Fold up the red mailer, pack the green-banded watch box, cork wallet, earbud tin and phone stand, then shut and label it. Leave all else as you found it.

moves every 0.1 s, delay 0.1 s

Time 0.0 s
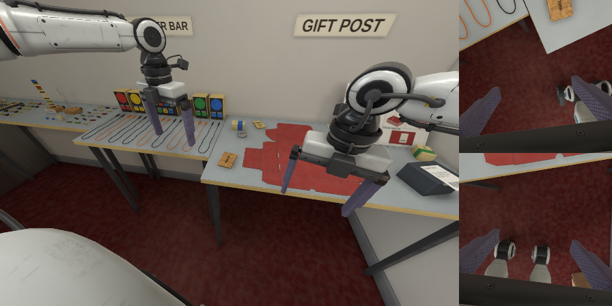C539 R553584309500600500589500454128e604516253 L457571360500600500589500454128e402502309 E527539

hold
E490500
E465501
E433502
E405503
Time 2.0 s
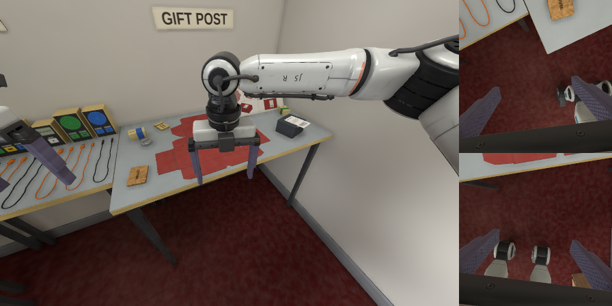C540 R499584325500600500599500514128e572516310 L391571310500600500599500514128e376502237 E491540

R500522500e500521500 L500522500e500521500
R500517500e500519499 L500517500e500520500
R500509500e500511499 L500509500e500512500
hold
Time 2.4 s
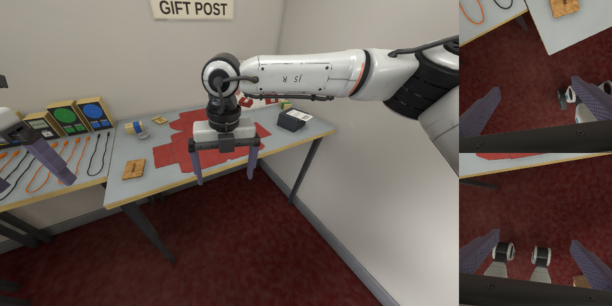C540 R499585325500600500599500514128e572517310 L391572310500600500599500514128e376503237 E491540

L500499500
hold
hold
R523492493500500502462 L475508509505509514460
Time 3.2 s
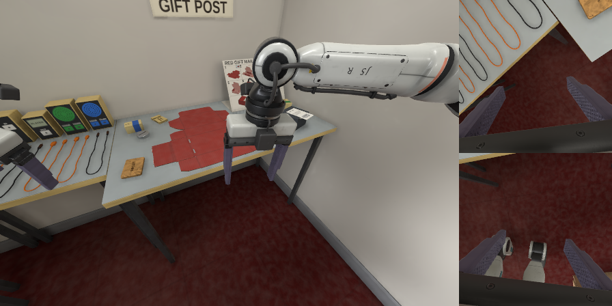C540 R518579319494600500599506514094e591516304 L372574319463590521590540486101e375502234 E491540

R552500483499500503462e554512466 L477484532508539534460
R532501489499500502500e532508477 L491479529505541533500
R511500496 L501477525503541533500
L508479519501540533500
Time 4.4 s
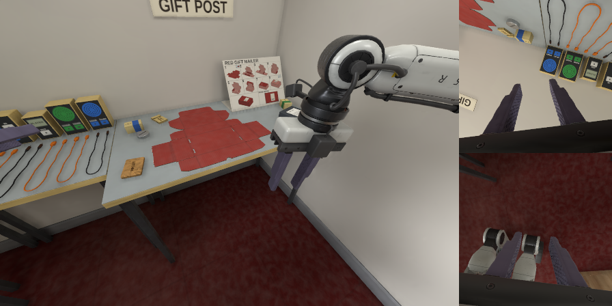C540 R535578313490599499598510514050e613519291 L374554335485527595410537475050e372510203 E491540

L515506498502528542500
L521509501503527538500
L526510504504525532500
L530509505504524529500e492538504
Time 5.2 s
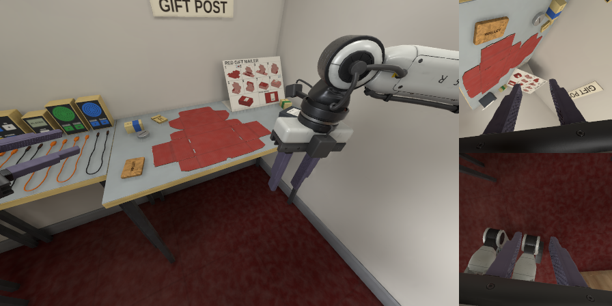C540 R535578313490599499598510514050e613519291 L399560337539524589434440545050e367536201 E491540

L562506495507532525500
L562506488506533523500
L560508482505533523500
L557510475503534524500
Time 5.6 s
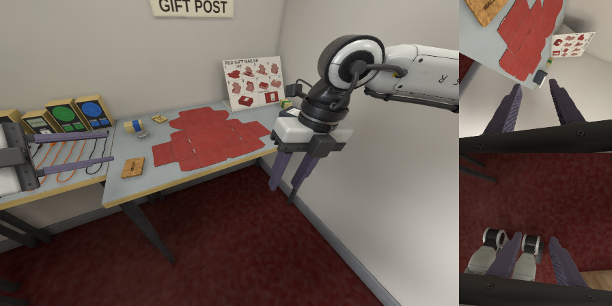C540 R535578313490599499598510514050e613519291 L426563333567536564489419557050e365540215 E491540

L551514467500535526500e501500541
L542518460498535529500e504495543
L530520455497534533500e509491546
L513521454495532538500e512486547
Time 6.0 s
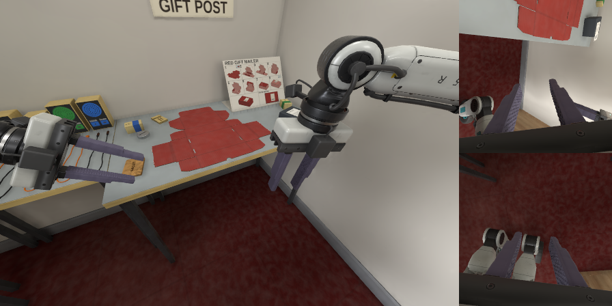C540 R535578313490599499599510514050e613519291 L446569320572562531544424549050e366540232 E491540

L495517459495529542500e516479548
L478510466497524545500e520472544
L475503477499516538500e518475533
L485500489499507520500
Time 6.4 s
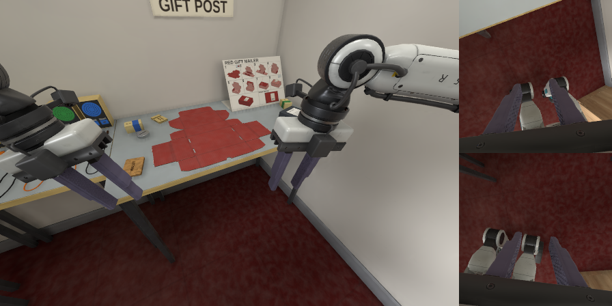C540 R535578313490599499599510514050e613519291 L443575301520598503596480517050e372531252 E491540

L495500497499502505500
hold
hold
B500500497
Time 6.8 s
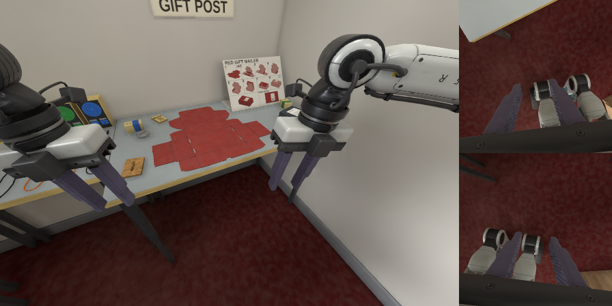C540 R535578313490599499598510514050e613519291 L441575300510599502598490514050e375527257 E491540

B500500487
B500500472
R501500500 L502500500 B500500457
B500500445
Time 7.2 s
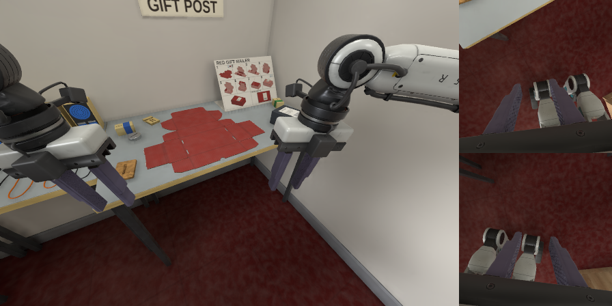C540 R535578313490599499599510514050e612519293 L441575300511599502598489514050e374528254 E491540

R501500500 B500500437
B500500433
B500500432
L500500501 B500500434
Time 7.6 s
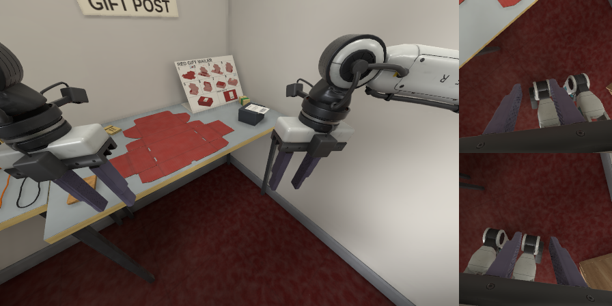C540 R535578313490599499598510514050e611519294 L441575300511599501598489514050e374527253 E491540

B500500440
B500500451
B500500464
L499500499 B500500478
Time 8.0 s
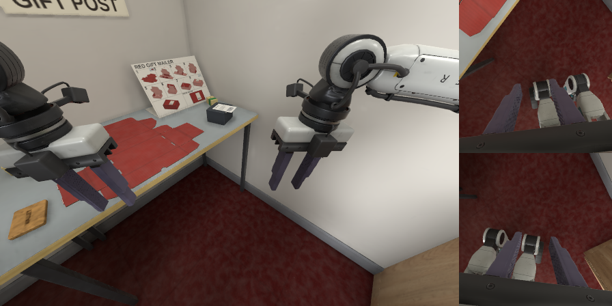C540 R535578313490599499598511514050e613519291 L441575300510599501598490514050e375527257 E491540

R499500500 B501500492
L499500499 B507500500
B517500502
B527500501
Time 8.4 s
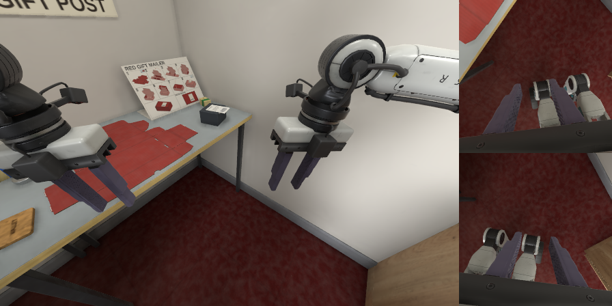C540 R535578313490599499598510514050e613519290 L441575300510599502598489514050e375528256 E491540

B537500500
B545500500
B552500501
B558500501
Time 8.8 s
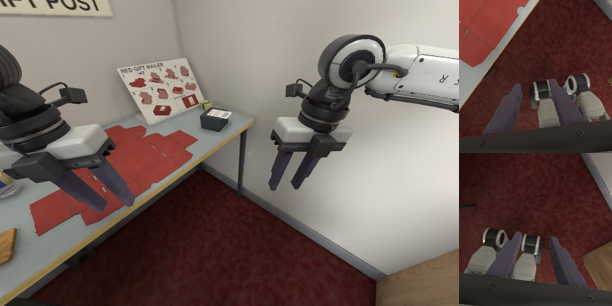C540 R535578313490599499598510514050e613519291 L441575300510599502598489514050e375528257 E491540

B563500501
B565500500
B565500500
B564500501
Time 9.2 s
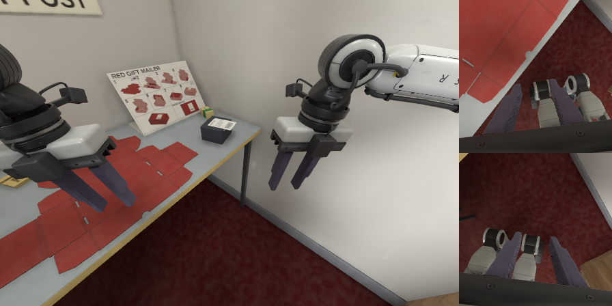C540 R535578313490599499598510514050e613519291 L441575300511599502598489514050e375528256 E491540

B562500501
B558500501
B553500501
B546500501
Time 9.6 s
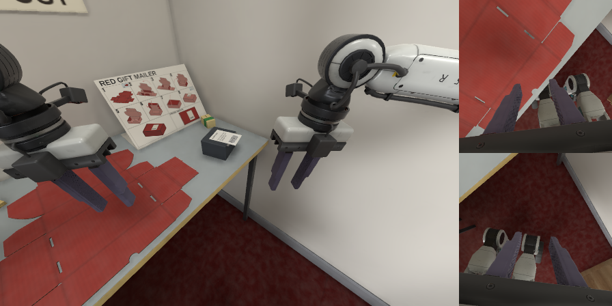C540 R535578313490599499598510514050e613519291 L441575300511599501598489514050e375528256 E491540

B537500500
B528500500
B518500500
B508500500
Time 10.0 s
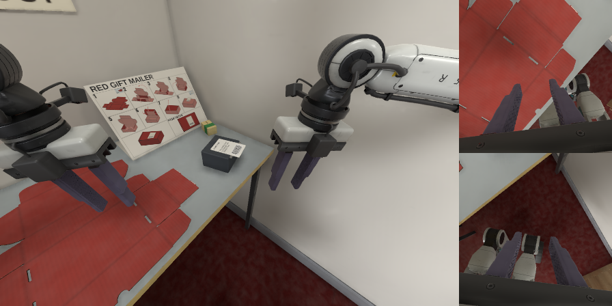C540 R535578313490599499598510514050e613519291 L441575300511599501598489514050e375528256 E491540

B501500505
B499500514
B499500526
R499500501 B500500537
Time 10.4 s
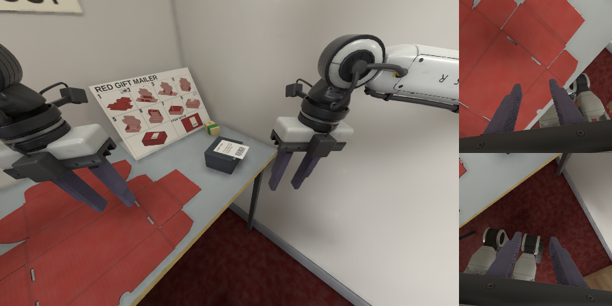C540 R535578313490599499598510514050e614519290 L441575300510599501598489514050e375528258 E491540

L499500500 B501500548
R499500500 B501500557
L499500500 B500500564
B500500569
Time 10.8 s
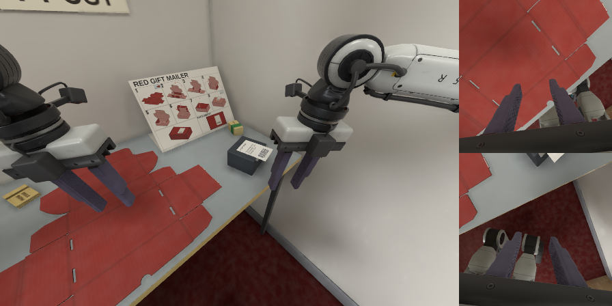C540 R535578313490599499598510514050e613519291 L441575300510599502598489514050e375528256 E491540

L500500499 B500500573
R499500500 B500500575
B500500575
R500500500500499500500 B500500573
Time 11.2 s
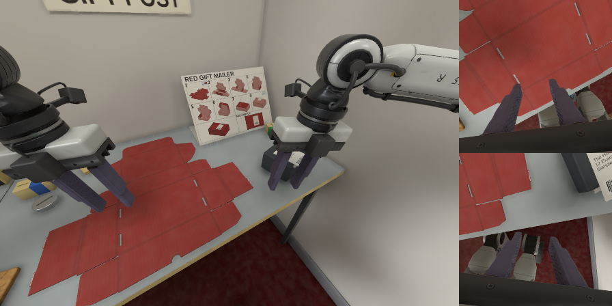C540 R535578313490599499599510514050e613519291 L441575300511599502598489514050e375528256 E491540

L500500500 B500500569
B500500564
B500500557
B500500548
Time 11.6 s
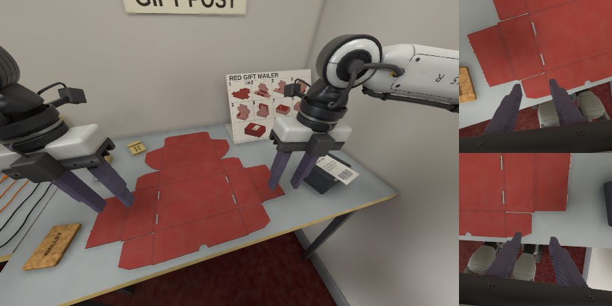C540 R535578313490599498598510515050e613519291 L441575300511599502598489514050e375528256 E491540

B500500539
R501500500 B500500528
B500500516
R501500500500501501500 L501500501
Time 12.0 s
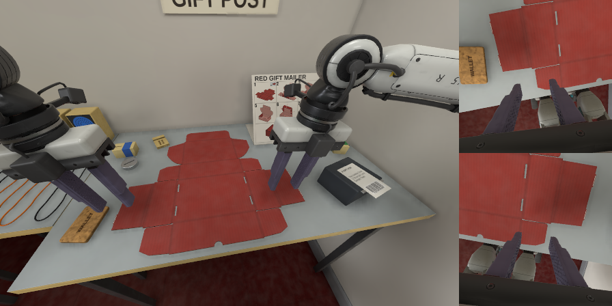C540 R535578313490599499598510515050e613519291 L441575300511599502598489514050e375528257 E491540

hold
R501500499500500500500
L500500500
hold
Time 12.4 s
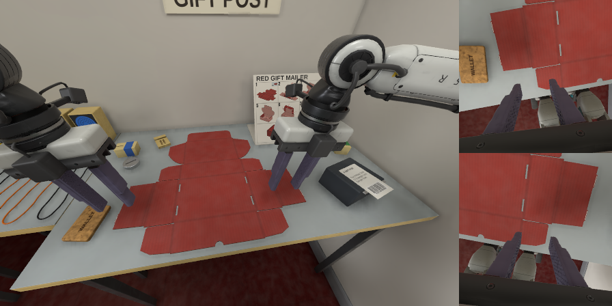C540 R535578313489599499598511514050e613520291 L441575300511599502598489514050e375528256 E491540

R500500501
hold
hold
R502519494 L511519496
R504538489 L521539492
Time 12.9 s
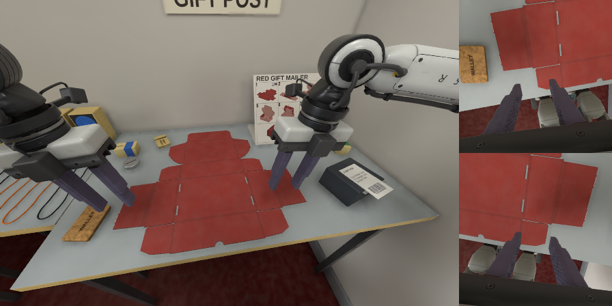C540 R535578313490599499598510514050e613519291 L441575300511599502598489514050e375528256 E491540

R504544490 L521547491
R503543492 L516547493
R501539495e503513500 L509544496
R500533499 L503538499e499513500
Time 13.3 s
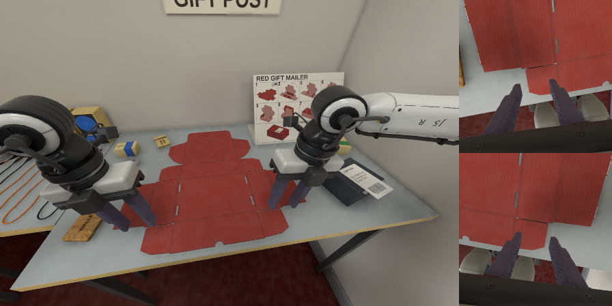C540 R537596309490599499598510514050e616527290 L449594297510599501598490514050e376535260 E491540

R500522500 L500526500
R500513500 L500514500
R500509500 L500509499
R500508500 L499508500
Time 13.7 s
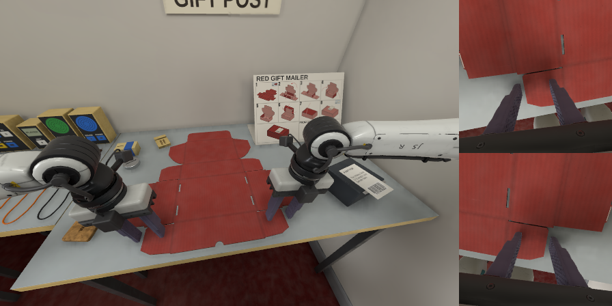C540 R537607309490599498598510514050e616531291 L450607296510599501598489514050e376539261 E491540

R500506500 L499506500
hold
hold
R500504500 L500504500
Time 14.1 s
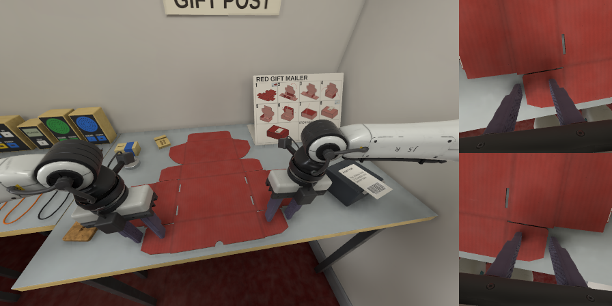C540 R537608309490600499599510514049e615531292 L450608297510599502599490514049e376540261 E491540

R498503499 L501503500
R494502498 L505502501
R490502498 L510502501
R491501498 L510501501
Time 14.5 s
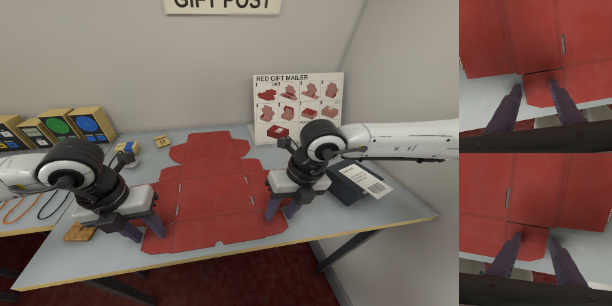C540 R536608309491600499599509514051e615531293 L450608296509600501599491514051e377540262 E491540

R494498499 L506498501
R494490499500500504500 L506490501500500496500
R493480499500500505500 L507480501501500495500
R490476498499499506500 L510476501501500494500
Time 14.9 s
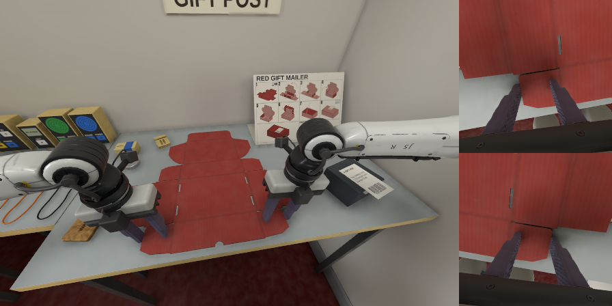C540 R535606308491600499599509514052e614530293 L452606296509600501599491514053e378539263 E491540

R488477498499499507500 L512477502501500493500
R485479498499500508500 L515479503501500492500
R483481498499500510500 L517481503502500490500
R481484497498500511500 L519483503502501489500
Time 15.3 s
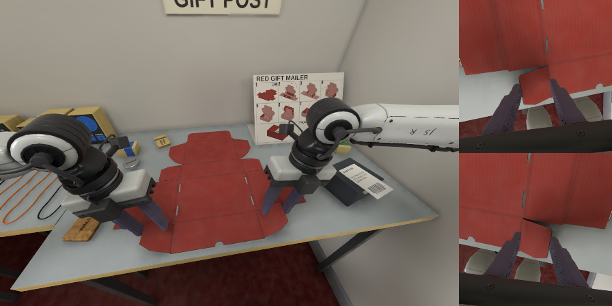C540 R531596308484599498598516514052e615528291 L455596297516599502598484515052e377536262 E491540

R479486497498500512500 L522486504502501488500
R477490497498500512500e503501497 L523490504502500488500
R476494496498500511500 L524494504502500489500e498502498
R474499496498500510500 L525499504501500490500
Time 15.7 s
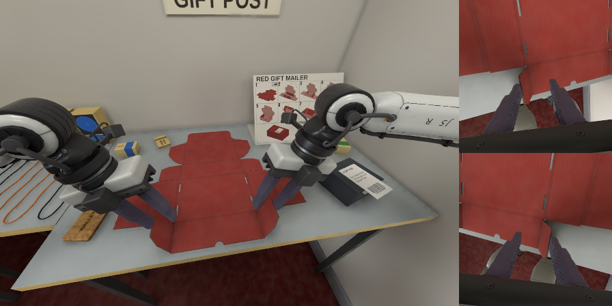C540 R524589307469595496594531514050e617528290 L463589298531595505594469514050e376536261 E491540

R473505496498500509500 L527504504500500491500
R473513496 L528513505500500494500
R473522496499500502500 L527522505
R475527497 L524527504
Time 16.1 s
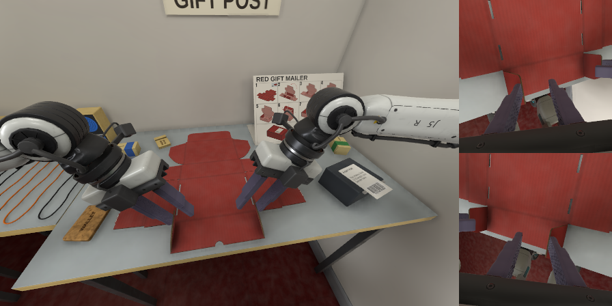C540 R513587306459591495590541513048e613529294 L473587300541591506590458513048e379538265 E491540

R482525497 L519524502
R490519498 L510519501
R497512500e497501502 L503512501
R499508500 L501509500
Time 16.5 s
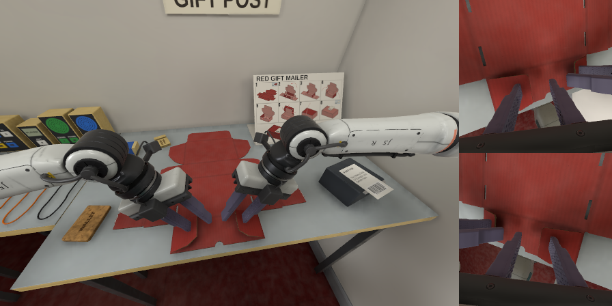C540 R505599304459591494590542513050e607533299 L482599301542591506590458513050e384543271 E491540

R500507500 L501508500
R500505500 L500505500
hold
R500501500
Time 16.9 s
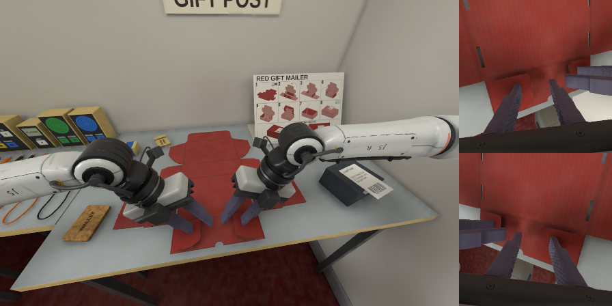C540 R504602304458591494590542513050e606533299 L483602301542591506590457513050e384545271 E491540

R501499500 L499499500
R504487501 L495487500
R509475502 L490475499e493484493
R516472502501500498500 L484473497500500502500
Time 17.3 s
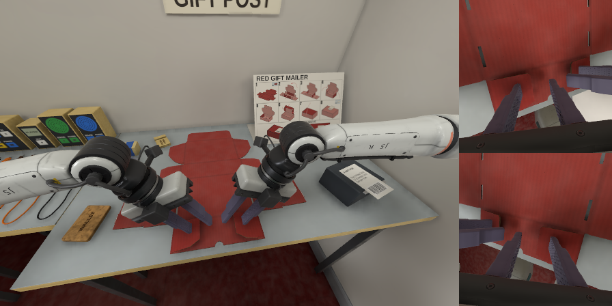C540 R504601304458591494590542513050e607532299 L482601300542591506590458513050e383543270 E491540

R523477503501499496500 L478477496500500504500
R527484504500500494500 L473483496499500506500
R530488506501500492500 L470488497498500508500
R530486514501500491500 L467486505498501509500
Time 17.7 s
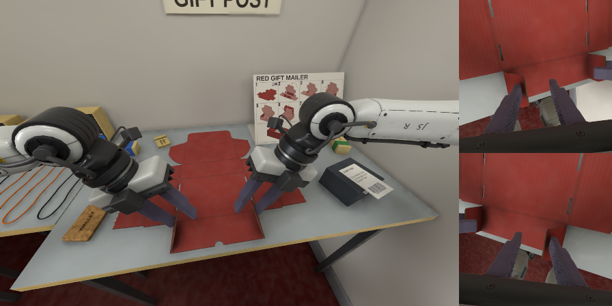C540 R514590305463593495592537513050e613528294 L472590299537593506592463514050e379537265 E491540

R530485523501500491500e503489495 L465485513498500509500
R530495528501500493500e504495495 L463495517499500507500
R532506530501500494500e507502494 L461506519499500506500
R532511530501500494500 L460512519499500506500
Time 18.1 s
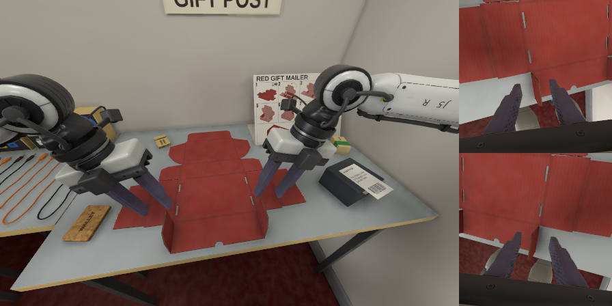C540 R528585314475597497596525514050e615525291 L457585304526597504596474514050e377533262 E491540

R532511531501500494500 L460512519499500506500
R533512530501500495500 L460511520500500506500
R532512530501500495500 L461512519500500505500
R530515529501500495500 L462515518500500505500
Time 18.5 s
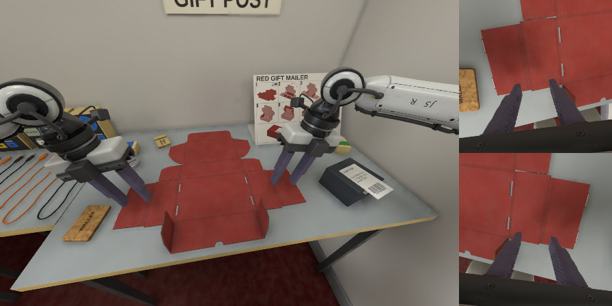C540 R543590327482598497597518514050e618528289 L439590313517598502597482514050e375535258 E491540

R527520526501500495500 L466520517500500505500
R519528517501500496500 L478528511e500505500
R509533508 L490533505500500502500
R502522503 L496522502
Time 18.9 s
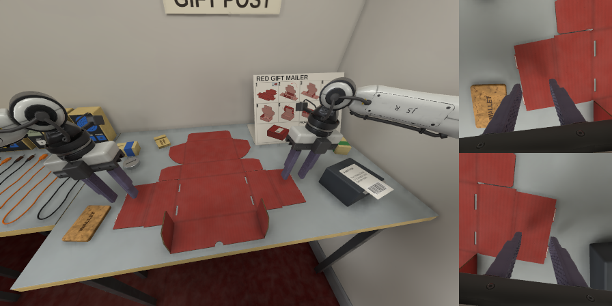C540 R554597338488599498598512514050e618531289 L426597319512599501598488514050e374538257 E491540

R500508501 L500508500
hold
hold
R499506500 L500506500
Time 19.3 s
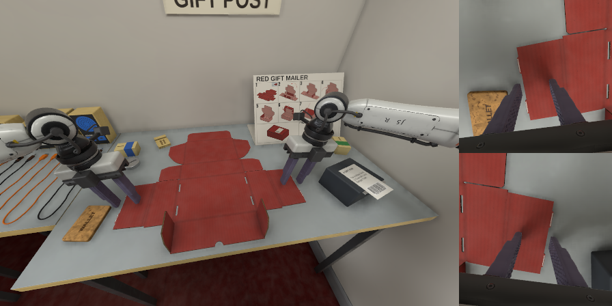C540 R555605339489599498598511515050e618533290 L424605320511599501598489514050e374540257 E491540

R498511499 L501512501
R494509499 L505509501
R491502498e495495504 L509502501
R491501498e495496504 L509501501
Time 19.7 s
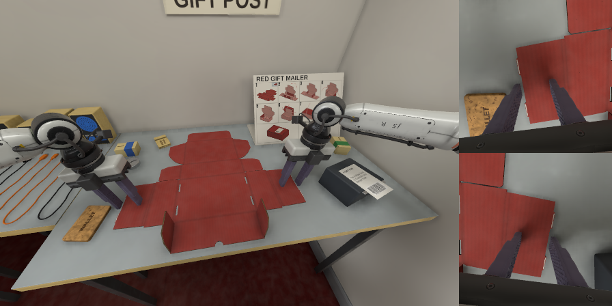C540 R554608339490599499598511514050e617534290 L424608320510599502598490514050e375541258 E491540

R494498499500500501500 L506499501
R494489499 L507489501
R492479499 L509478501
R488475498 L512474502e503488504
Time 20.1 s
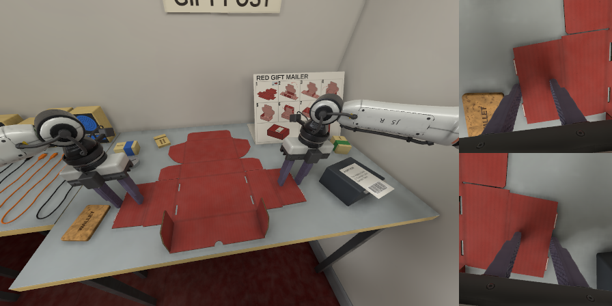C540 R553605338491600499599509514052e616531291 L426605320509600501599491514052e375540259 E491540

R484476497 L516476502
R481478497 L519479503
R478481496 L522481503
R475486496 L525485504
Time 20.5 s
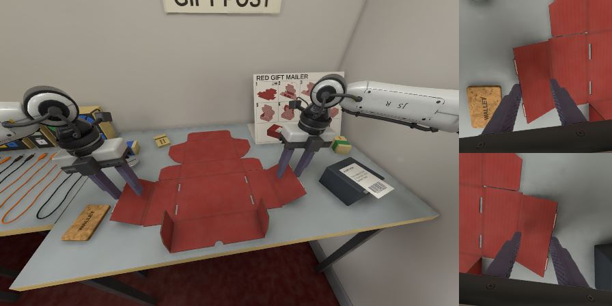C540 R549594338491600499599509514052e614528293 L430594321508600501599491514052e377535262 E491540

R474490496 L527489504
R472494495 L528494504
R474497496 L526498504
R483501497 L517500503
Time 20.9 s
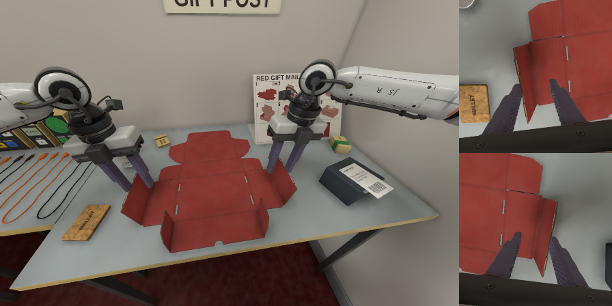C540 R539588337491600499599509514051e608525297 L440588322509600502599491514051e382532268 E491540

R496503499 L505503501
R512506501e511501493 L487506498
R526510504 L473510496
R531515504 L469515496
